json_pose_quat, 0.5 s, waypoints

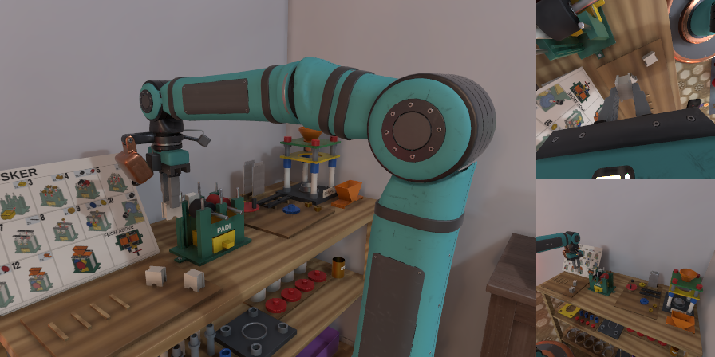R 561 21 198, 0 1 -100, -99 10 0, 24. Base. Camera -149 453 464, 66 -70 -26, -73 -69 0
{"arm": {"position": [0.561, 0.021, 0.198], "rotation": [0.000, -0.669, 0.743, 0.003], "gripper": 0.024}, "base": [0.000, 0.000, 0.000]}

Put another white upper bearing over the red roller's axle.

{"arm": {"position": [0.646, -0.125, 0.248], "rotation": [-0.001, -0.705, 0.709, 0.001], "gripper": 0.000}}
